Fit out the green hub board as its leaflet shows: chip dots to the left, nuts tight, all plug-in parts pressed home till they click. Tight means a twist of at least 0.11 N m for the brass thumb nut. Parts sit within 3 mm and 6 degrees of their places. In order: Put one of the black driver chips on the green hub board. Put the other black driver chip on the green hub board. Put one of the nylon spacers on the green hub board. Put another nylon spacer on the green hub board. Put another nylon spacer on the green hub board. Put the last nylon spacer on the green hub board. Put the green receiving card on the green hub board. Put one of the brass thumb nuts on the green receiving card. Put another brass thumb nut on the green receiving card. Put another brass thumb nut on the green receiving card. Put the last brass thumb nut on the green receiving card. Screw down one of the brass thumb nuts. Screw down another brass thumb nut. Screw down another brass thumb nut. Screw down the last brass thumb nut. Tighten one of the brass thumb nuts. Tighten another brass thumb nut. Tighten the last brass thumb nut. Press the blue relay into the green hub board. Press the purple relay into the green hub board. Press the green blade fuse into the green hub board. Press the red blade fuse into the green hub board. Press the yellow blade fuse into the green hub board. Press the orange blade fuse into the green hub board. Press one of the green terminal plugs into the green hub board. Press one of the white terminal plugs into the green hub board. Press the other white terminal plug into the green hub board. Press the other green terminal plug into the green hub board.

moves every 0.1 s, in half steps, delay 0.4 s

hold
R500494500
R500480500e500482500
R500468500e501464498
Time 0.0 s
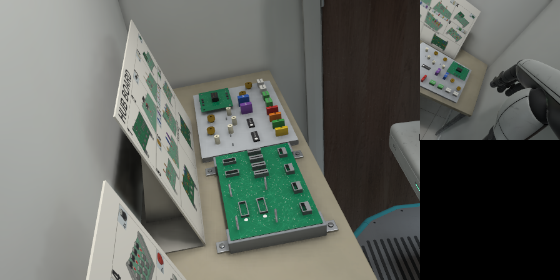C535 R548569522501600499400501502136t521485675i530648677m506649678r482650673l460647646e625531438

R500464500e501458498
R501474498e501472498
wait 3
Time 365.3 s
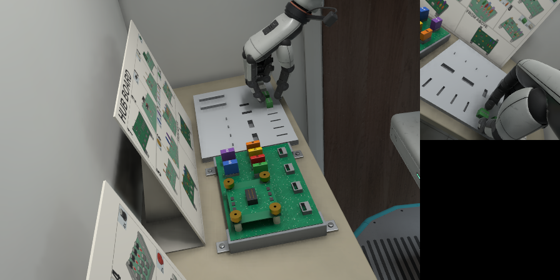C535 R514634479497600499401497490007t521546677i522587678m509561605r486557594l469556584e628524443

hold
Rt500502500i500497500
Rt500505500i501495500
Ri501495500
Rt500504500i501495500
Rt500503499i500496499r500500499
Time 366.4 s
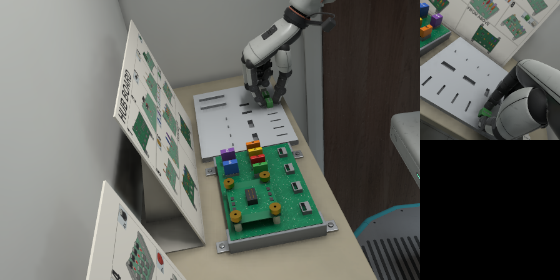C535 R513636479497600499401497490002t521549677i523583679m509561605r486557594l469556584e627524444

R500498500r500501496l501501497
R500494500m500500496r500501496l500501497
R500490500m500500496r500501496l500501497
R500484500
R502478501m500500496r499501496l500501497
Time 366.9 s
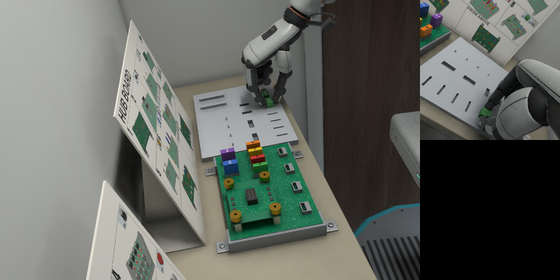C535 R513636479497600499401497490000t521550676i522582678m509561597r486557587l470557578e627524444

R502474501
R500474500t502515496m500501497r499501497l500501498
R500484500m500502498r500502498
R500494500
hold
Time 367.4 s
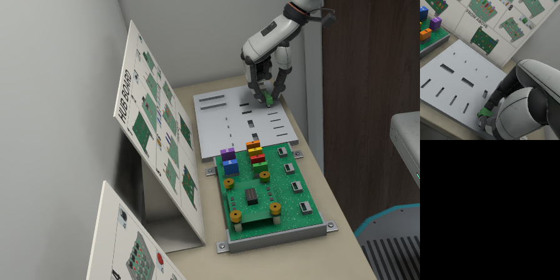C535 R513632479497600499401497490000t521550676i523582678m510562592r486559582l469559574e629524443

hold
R502492481
R503484458
R505484433
R505486417
R508488404
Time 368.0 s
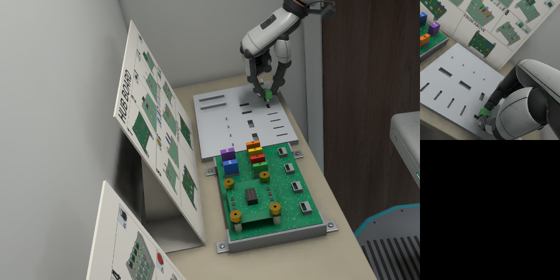C535 R513629479497600499401497490001t521550676i522582678m510564589r486560579l469560573e631524442

R509490399
R508492397498500499500
R506494400
R506494397
R507496398
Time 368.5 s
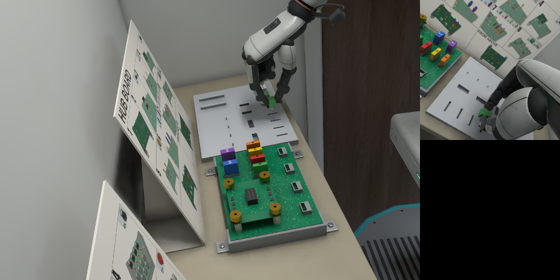C535 R514626458497600500401497490001t522551676i522582678m510564589r486560579l469560573e644527443

R507498398
R507498398496500499500
R507498398
R508498397
R507502398
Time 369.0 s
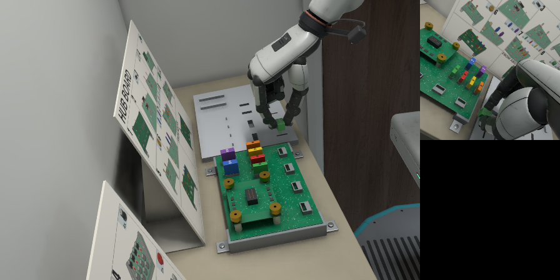C535 R516624431498600501401498490001t522551676i522582678m510564589r486560579l469560573e646528453

R508502401
R507504408497500498500
R507504418
R505506430
R505506445
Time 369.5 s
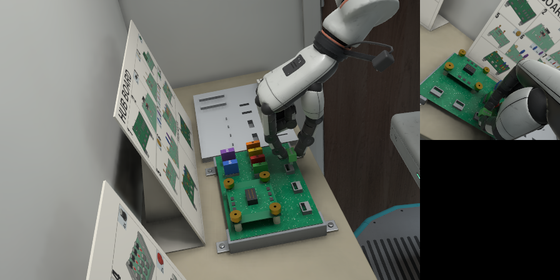C535 R517624403497600501401498490001t522551676i522582678m510564589r486560579l469560573e635525458

R503508464
R502508478
R500506490
hold
hold
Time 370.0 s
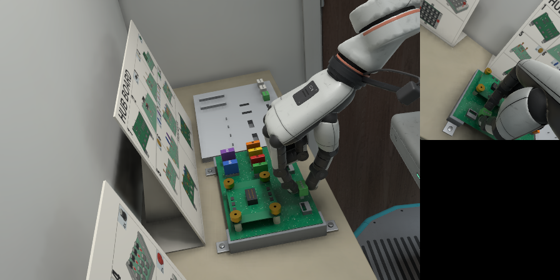C535 R518626383498600500400498491001t522551676i522582678m510564589r486560579l469560573e625524453

hold
hold
hold
R502498504
hold
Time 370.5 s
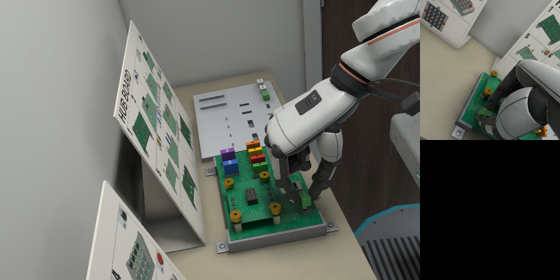C535 R518627381498600500400498490001t522551676i522582678m510564589r486560579l469560573e624523453

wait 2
R502500501500502500500
R502502501500504500500
R502504501
R500504503
R500506503
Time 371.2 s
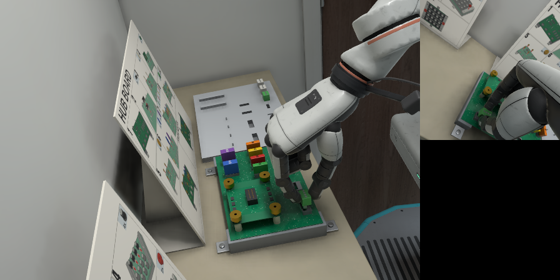C535 R519627381498600500400498490001t522551676i522582678m510564589r486560579l469560573e624523453

R499506502
R500504500
hold
hold
hold
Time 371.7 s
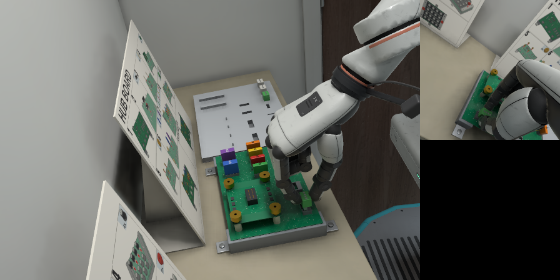C535 R519628381498600500400498492001t522551676i522582678m510564589r486560579l469560573e624523452

R500502503497500500500t503522492i504478492r500501500
R500506503t503528489i505472488
R500508503t503529489
R502510501i505471488
R500512503
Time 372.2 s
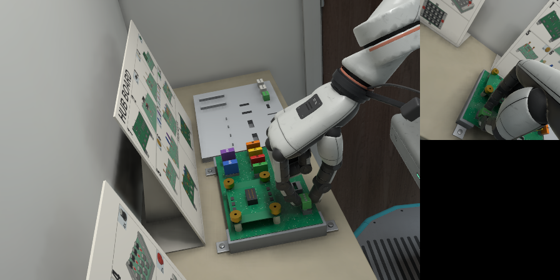C535 R519629381498600499400498492001t522551676i522582678m510564589r486560579l469560573e624523452

R500516503500500500500
R502520504
R502522504
hold
hold
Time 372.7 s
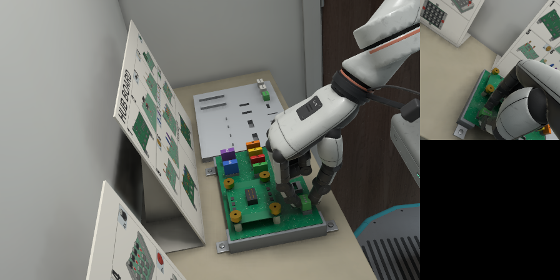C535 R518630381498600498400498492000t521551676i522582678m510564589r486561580l469560573e623523452

R502512501
R502506501
R500500503
R500494503
hold
hold
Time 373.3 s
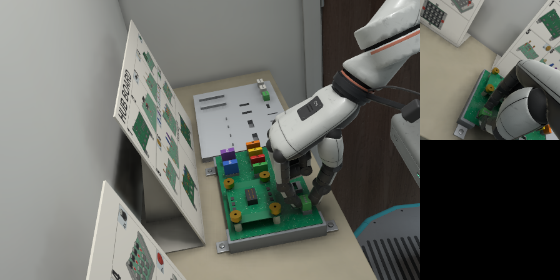C535 R519630381497600498400497492000t521551676i523582678m510564589r486561580l469560573e624523452

R502494501t502522493i504478492
Rt501508498i501492498
Rt500499500i500501500
Rt500499500
Rt500498499i500501499
Rt500498499i499502499
Rt500498500
Rt500498500i499502500
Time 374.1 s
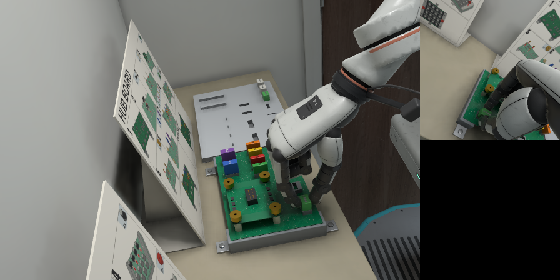C535 R519629381498600499400498492003t521550677i523584679m510564589r486561580l469560573e624523452

Rm500500503r500499502l500499502
Rt500499500m500497506l501497504
Rm499498510r500497509l501496506
Rm499499506r500498506l501498507
Rm499500504
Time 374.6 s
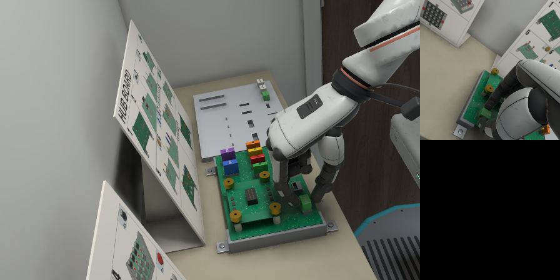C535 R519629381498600498400498492007t521547676i522586678m510564590r486561580l469559573e624523453

R500496503m500500503r500500503l501500502
R498484512l500500503
R498472524m500500503r500500503
R498466550m500500503r499500503
R497468574m499500503r499500503l501500502
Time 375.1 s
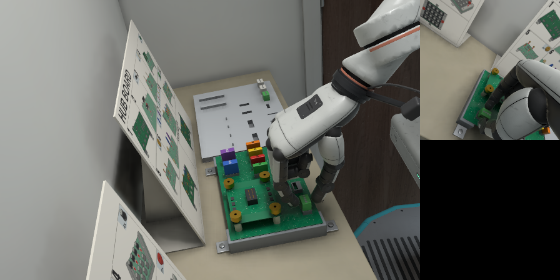C535 R519629381498600498400498492007t521546676i522587678m509561599r486558588l469556581e624523453

R496474592m499500503
R494482597i501500500m499501503r500499502
R493488605
R494492603503498500500
R496494602
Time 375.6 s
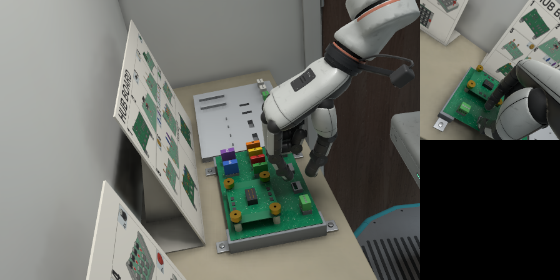C535 R518621396498600498400498492007t521546676i522587678m509561603r486558593l470556585e635525458

R496496604
R495498606
R493500605
R493504605
R495506606504500501500
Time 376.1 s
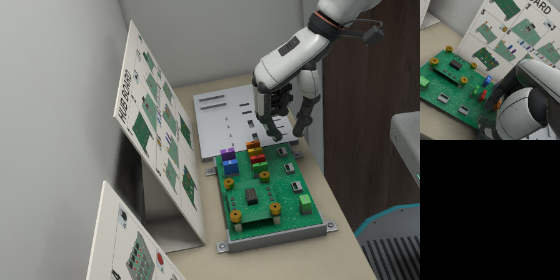C535 R517619424498600498400498491007t521546676i523587678m508562606r486557594l470556585e648528455

R496506604
R495508606
R494510603503500500500
R494510603
R494512603
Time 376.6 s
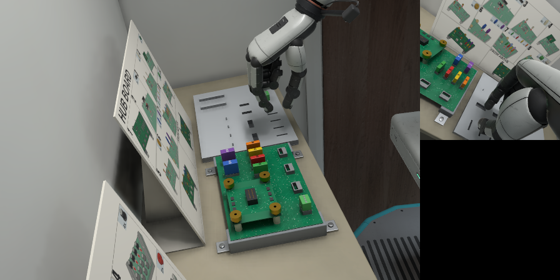C535 R516620452497600498401497490007t521546676i523587678m508562606r486557594l470556585e647528443

R494516603
R495518596503500500500
R497518584
R498520570
R497522554503500500500
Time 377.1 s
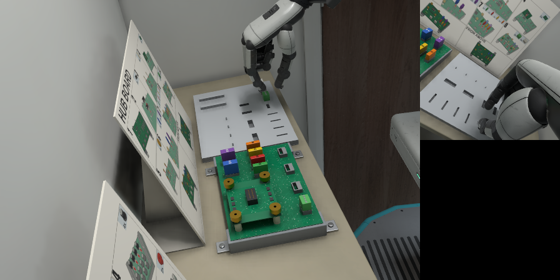C535 R515623479497600498401497490007t521546676i523587678m508562606r486557594l470556585e633525441

R497520536
R500518523
R500510510
hold
hold
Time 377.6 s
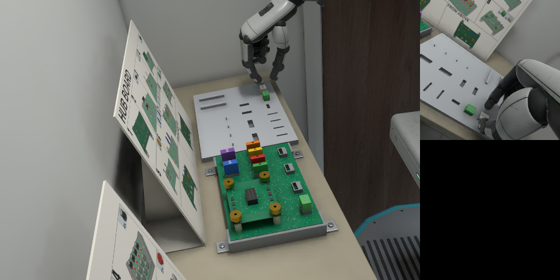C535 R514629497497600498401497490007t521546676i523587678m508562606r486557594l470556585e621523447

hold
hold
hold
R501500498
hold
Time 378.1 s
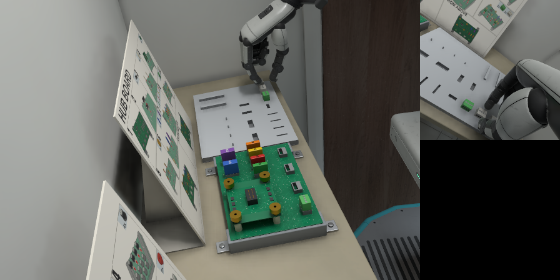C535 R514630498497600499401497490007t521546676i523587678m508562606r486557594l470556585e620523448

R501498498
R501498498
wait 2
R493514499
R486526499
R488528498
R494520498
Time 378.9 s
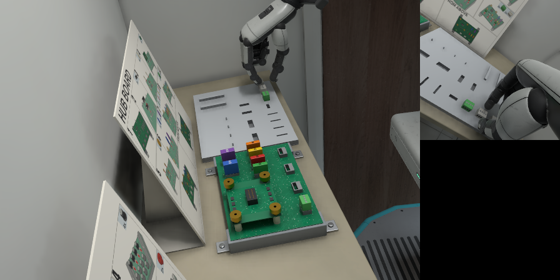C535 R514630498497600499401497490007t521546676i523587678m508562606r486557594l470556585e621523447

R498512499
hold
Rm499500500
hold
Rt500502500i500498500
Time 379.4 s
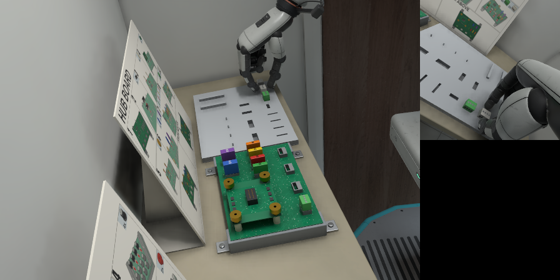C535 R511636498497600499401497490007t521546676i523587678m508562606r486557594l470556585e617523450

Rt500504500i500496500
Ri501496500
Rt500503500i501496500
Rt500499500i500499500
Rt501505498i500495498m500500498r500500498l500500498
Rt501511497i501489496m501500495r500500496l501500496
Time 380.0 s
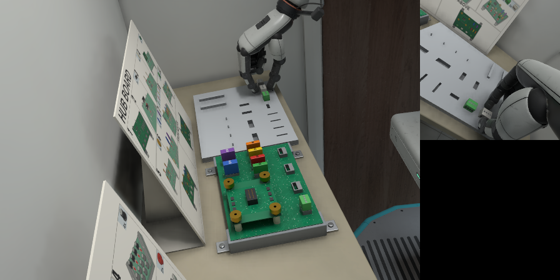C535 R511636497497600499401497490004t521548676i523585678m507562606r486557594l470556585e617523450

Rt502515495i502487495r500500496
Rt501514496i501488496m501500495r500500496l501501496
Rm501500496r500500496l501501496
R500498500m501500496r500501496
R500494500t502513496m500500496r500501496l500501497
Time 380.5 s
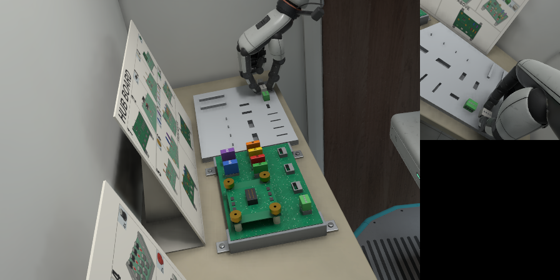C535 R511636497497600499401497490001t521550676i524582678m508562602r486557591l470556582e617523450

R500490500m500500496r500501496l500501497
R501484498m500500496r500501496l500501497
R501480498m500500496r500501496l500501497
R500474500m500500496l500501497
R500474500m500501497r499502498
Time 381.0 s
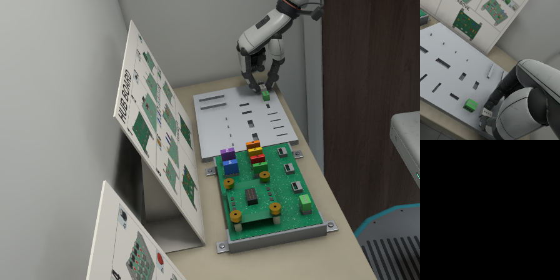C535 R511635498497600499401497490000t521550676i523582678m509562596r486557585l470557577e617523450

R500482500
Rm500502498r499502499
hold
hold
R502490481
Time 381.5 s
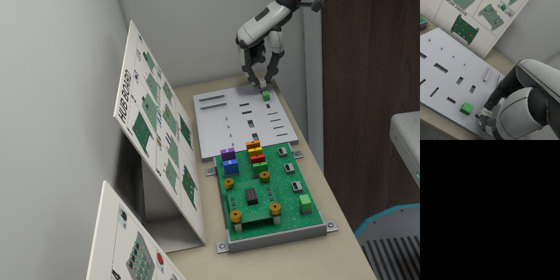C535 R511630497497600499401497490001t521550676i523582678m509563590r486559580l469559573e619523448

R504480457
R505478430
R507482411
R509486399499502502500
R508488397
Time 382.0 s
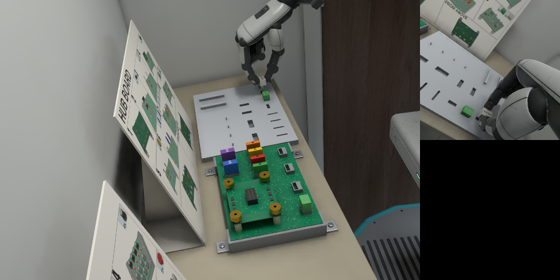C535 R511628493497600499401497490002t521550676i523582678m509565589r485560580l469559572e622523446

R508492394
R508494394
R509496392497502500500
R510496395
R508496394
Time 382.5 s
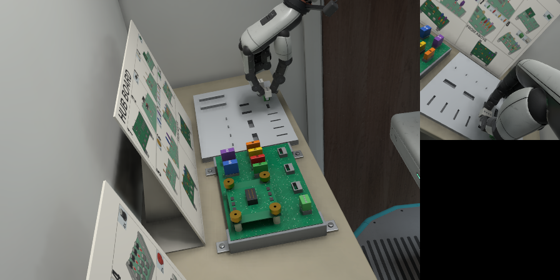C535 R513624467496600500400496491002t521551676i523582678m509565589r485560580l469559572e639526441

R507498395
R508500394496502499500
R508500394
R507502393497502500500
R508504394
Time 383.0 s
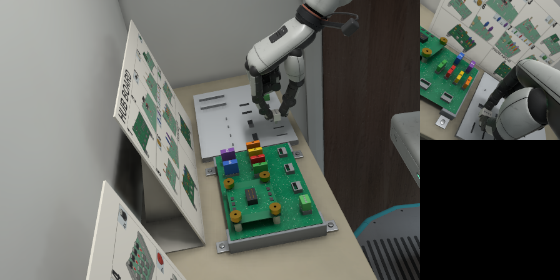C535 R515623438496600500400496492002t521551676i523582678m509565589r485560580l469559572e648528449

R509506399
R508506409496502499500
R506508425
R505508440
R503510458
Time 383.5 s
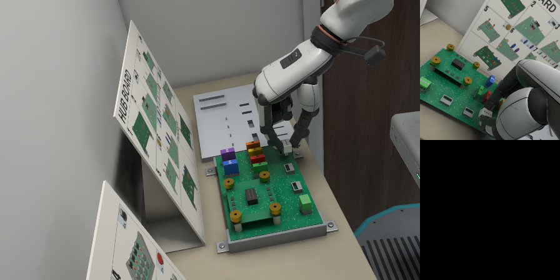C535 R516624410496600501400496494002t521551676i523582678m509565589r485560580l469559572e640526458

R502508476
R502506491
R501502498
hold
hold
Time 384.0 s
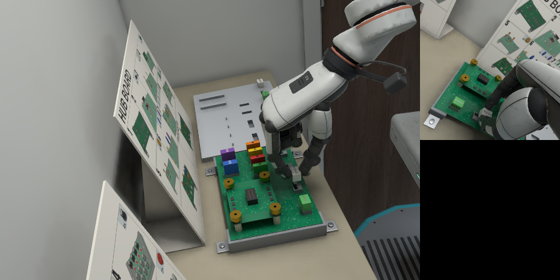C535 R517626395496600500400496495002t521551676i523582678m509565589r485560580l469559572e631524457

hold
hold
R500498503
hold
R500500503
R500500503
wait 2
R500500503
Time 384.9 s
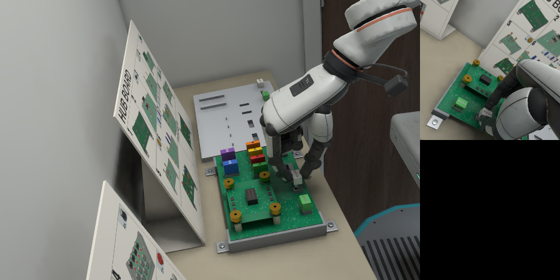C535 R517627395496600499400496495002t521551676i523582678m509565589r485560580l469559572e631524457

R500502503
hold
R500504500
R500506500
R502508501
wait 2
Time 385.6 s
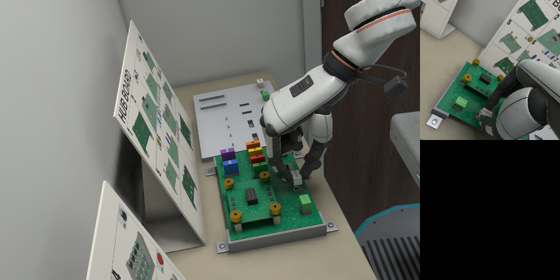C535 R517628395496600499400496495002t521551676i523582678m509565589r485560580l469559572e631524457

hold
R500504503497502500500t504520493i503480492m500499501r500501500
R500508503t505526490i504474489
R500508503t505527490
R502508501m500500499
R502512501r500501499
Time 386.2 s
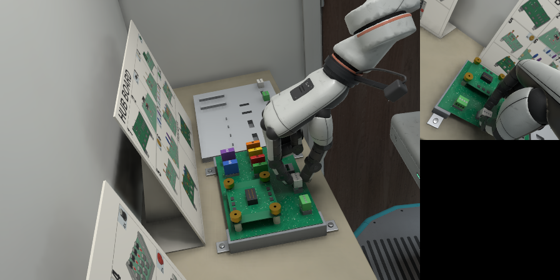C535 R517629395496600499400496495002t521551676i523582678m509564589r485560580l469559572e631524456

R500516503
R500520503
R500522503
Rt503526490i504474489
hold
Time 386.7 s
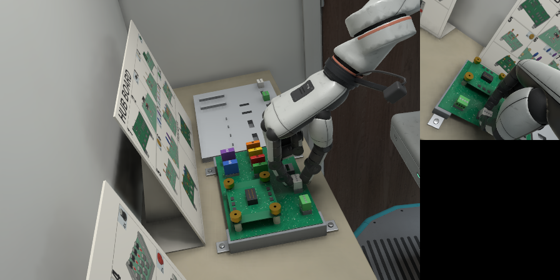C535 R517630395495600497400495496000t521551675i523582677m509564589r486561580l469559572e631524456

R500514503
R500506503
R500500503
R500494503
hold
R500494503
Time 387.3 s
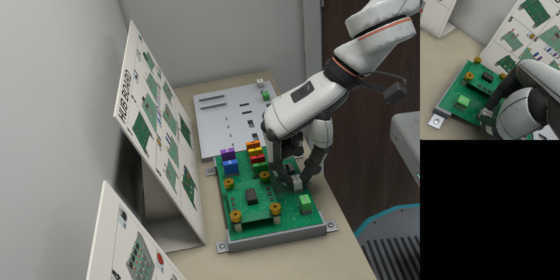C535 R517630395496600497400496496000t521551675i523582677m509564589r486561579l469559572e631524456

hold
hold
Rt502514496i503487496
Rt500501500i500499500
Rt500499500i500501500
Rt500499500i499501500
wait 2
Ri500500499
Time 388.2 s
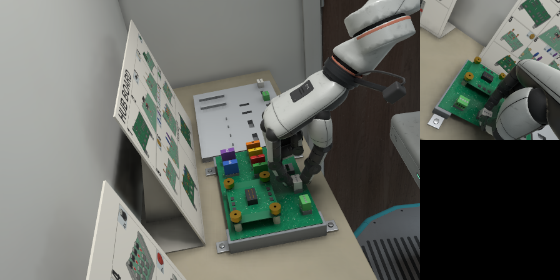C535 R517630395496600498400496496002t521550676i523583678m509564589r486561579l469559572e631524456

Rt500500499
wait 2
Rt500498501i499503501m499498516r500496514l501497512
R501490506t501500500i500501500
R501472511t501505499i500496499m500499510r500498508l501498507
R499462533t501509498i501491498m500501496r500501496l501501497
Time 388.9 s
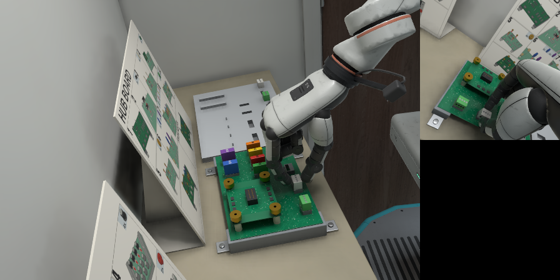C535 R517629395496600498400496496005t521548675i522584677m509564589r486561579l469559572e631524456

R497462562t500497501i499502501m500501502r500500502l500500501
R495472586501498498500t500497501i500503501m500500504r500499503
R494482600t500493502i499506502m500499505r500500503l500499504
R495490609t500497501m500500502r500500502
R494494610503498500500
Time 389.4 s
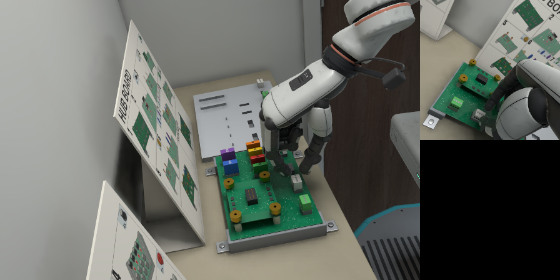C535 R517624400496600498400496496000t522553674i523580676m509562599r486558588l470556580e637526459

R494498610
R494502610
R495504612503498500500
R495506612
R494508610
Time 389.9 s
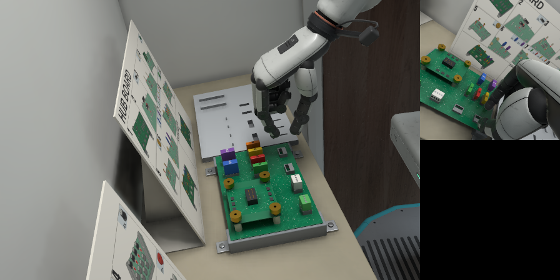C535 R516620427497600497400496494007t521546676i522587678m509562605r486557594l470555584e649528452

R495510609
R495512609506498499500
R495512609
R495514606
R493516607
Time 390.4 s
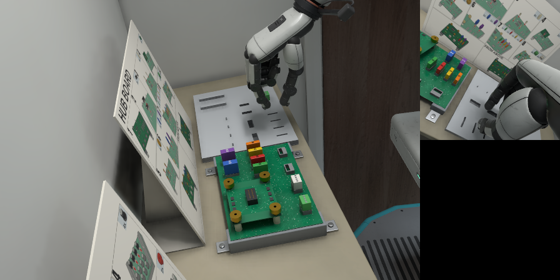C535 R515621457496600497400496493007t521546677i522587678m509562605r486557594l470555584e644527441

R493516605504498498500
R495516599
R497518587
R498516570
R499514553503498500500
